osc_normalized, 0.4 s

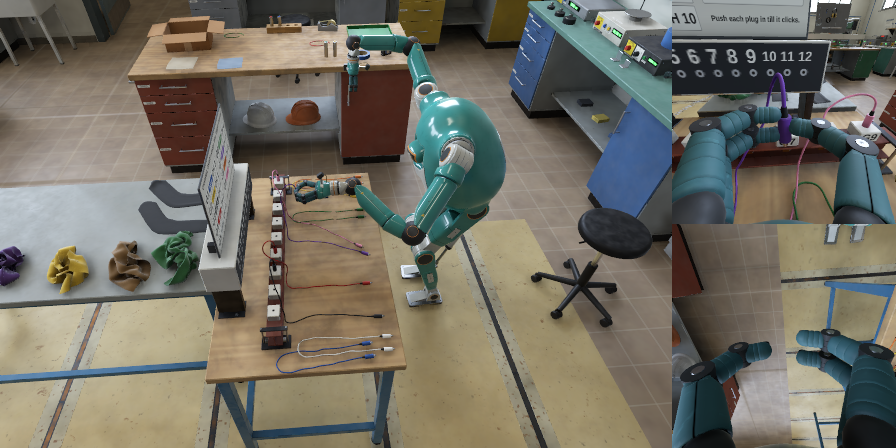R 393 -489 260, 1 0 -100, 1 100 0, 24, tips 0 -21 129, 12 20 130, -12 20 130. L 691 219 195, 99 -7 -12, -8 -100 -4, 6, tips 0 13 129, 12 -11 130, -12 -10 130. Base. Camera 601 1529 1300, -4 -71 -70, -100 7 -1

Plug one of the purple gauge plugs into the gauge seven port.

[0.000, 0.000, 0.000, 0.000, 0.000, 0.000, 0.63, 0.000, 0.000, 0.000, 0.000, 0.000, 0.000, 0.000, 0.000, 0.000, 0.454, -0.058, -0.166, 0.013, -0.133, -0.010, 1.00, 0.000, 0.000, 0.000, 0.000, 0.000, 0.000, 0.000, 0.000, 0.000, 0.000, 0.000, 0.000]
